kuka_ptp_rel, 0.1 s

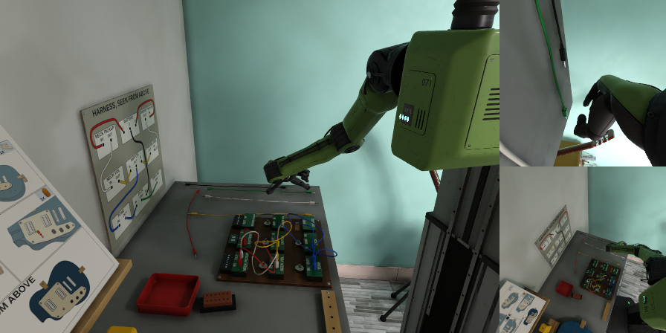R joints -12 45 65 -109 71, 94 -601 840, -83 9 -56, -20 -97 15, 10, tips 17 29 106, 17 65 108, 7 43 74, -10 41 66. Torso joints 794. Base. Camera 529 529 1412, -15 -91 -38, -99 17 -2

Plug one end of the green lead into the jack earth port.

PTP_REL {A1 1.48, A2 -0.85, A3 -2.93, A4 1.56, A5 -0.18}
GRIP(9.7)
